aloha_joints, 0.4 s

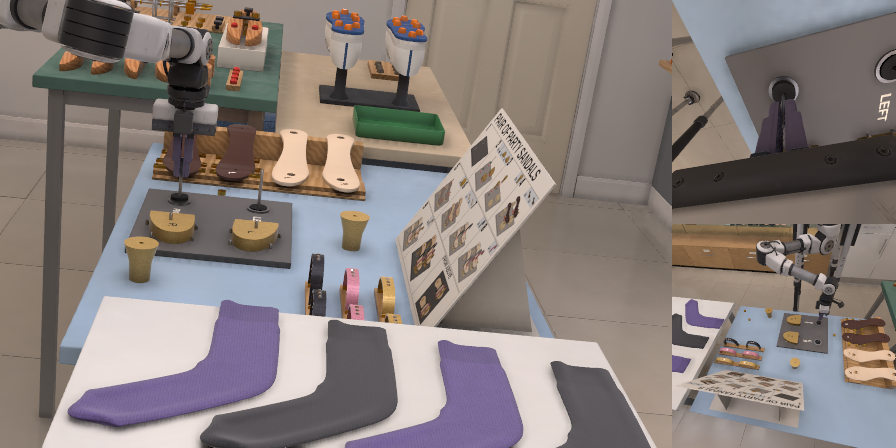R joints 60 95 -103 137 -97 79 -12, 561 38 74, 0 -2 -100, 100 0 0, 5. Torso joints 596. Base. Camera 703 -1860 687, 7 94 -34, 99 -3 12
[1.041, 1.657, -1.798, 2.396, -1.688, 1.374, -0.208, 0.04, 0.596, 0.000, 0.000, 0.000]

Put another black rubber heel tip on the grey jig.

[1.036, 1.650, -1.814, 2.392, -1.705, 1.369, -0.205, 0.00, 0.596, 0.000, 0.000, 0.000]
